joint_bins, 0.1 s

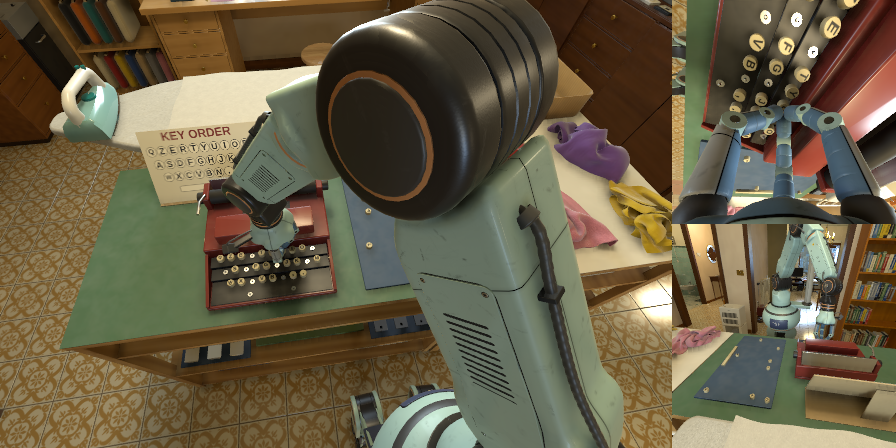R joints -36 29 108 -18 33 53, 404 280 908, 14 -1 -99, 99 -4 14, 3, tips 0 -10 146, 8 4 145, -8 4 145. Torso joints 277. Base. Head -8 56. Camera 43 200 1515, 55 -8 -83, -14 -99 0

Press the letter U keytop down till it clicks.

128 127 128 129 128 125 14 128 128 128 128 128 128 128 128 128 128 128 128 128 128 128
